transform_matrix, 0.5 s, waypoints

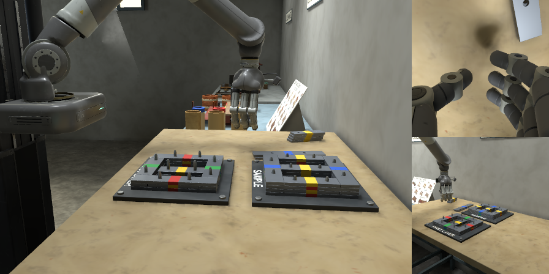R 616 220 95, -1 -1 -100, -26 -97 1, 21, tips 0 -23 176, 30 21 178, 0 21 178, -30 21 178. Base. Camera 633 -977 334, -13 96 -24, 99 13 -1
matrix: 0.965 -0.262 -0.010 0.616 -0.262 -0.965 -0.006 0.220 -0.009 0.008 -1.000 0.095; gripper: 0.021; thumb: 0.000 -0.023 0.176; index: 0.030 0.021 0.178; middle: 0.000 0.021 0.178; ring: -0.030 0.021 0.178
base: 0.000 0.000 0.000

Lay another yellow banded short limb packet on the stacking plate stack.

matrix: 0.948 0.320 -0.004 0.729 0.320 -0.948 0.002 0.363 -0.003 -0.003 -1.000 0.092; thumb: 0.000 -0.024 0.176
